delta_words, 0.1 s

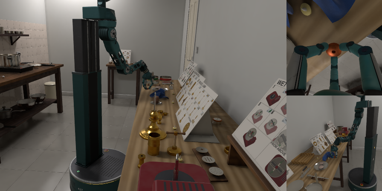R 53 479 2032, 0 100 0, -98 1 -18, 30, tips 0 -24 152, 19 11 150, -21 12 151. Base. Camera 535, 1 26 96, 100 -4 0

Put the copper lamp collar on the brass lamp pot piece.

R right 5 up 32 near 16 tipnear 2 cw 1 close 15t500524487i472484482m530482481 B500500500
